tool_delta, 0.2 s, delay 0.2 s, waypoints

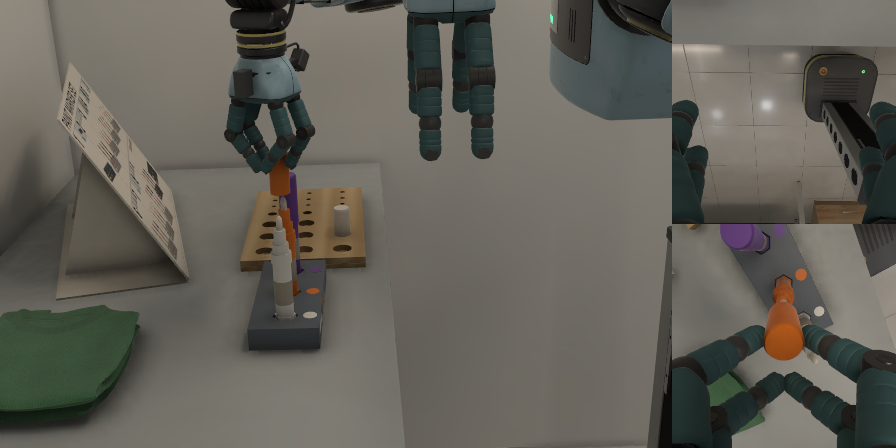R -97 335 1079, 0 100 0, 86 0 -51, 20, tips 19 -18 130, 19 18 131, -19 6 127, -19 -6 127. L 80 183 685, 0 100 0, 1 0 100, 112, tips 19 66 131, 19 -66 131, -19 -66 131, -19 66 131. Base. Camera 560, -2 37 93, 100 4 0

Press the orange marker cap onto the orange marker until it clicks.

R503499509499500500485t500511496i500483493m500495498r500505498 L500500500500500500500
